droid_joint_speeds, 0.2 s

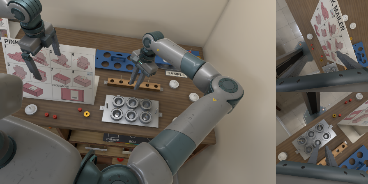R joints 90 34 -97 95 -76 83 -89, 577 -136 149, -23 13 -96, 52 86 0, 26. L joints 91 46 -72 133 104 -103 -2, 435 201 290, -1 0 -100, 100 0 -1, 128. Torso joints 793. Base. Camera 25 -244 950, 54 8 -84, 32 -94 12

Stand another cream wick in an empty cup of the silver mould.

[-0.03, -0.47, -0.01, -0.62, 0.04, -0.10, 0.30, 0.80, 0.00, 0.00, 0.00, 0.00, -0.01, 0.00, 0.00, 0.00, 0.002, 0.000, 0.000, 0.00]
